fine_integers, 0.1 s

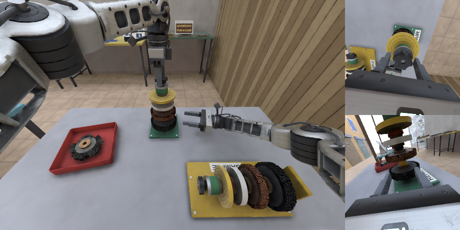R 558 -67 105, 18 98 1, 98 -18 0, 63. L 577 47 300, -1 0 -100, 100 -9 -1, 61. Base. Head 0 42. Camera 124 0 512, 75 0 -67, 0 -100 0
55775,-6700,10454,-13373,-11122,-13408,6270,57677,4655,30046,-23130,-21221,72,6114,0,0,0,9,7293

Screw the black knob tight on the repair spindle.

55772,-6693,10448,-13372,-11122,-13406,6270,57665,4655,30046,-17004,-26470,-20,6114,15,-1,4,5,7291
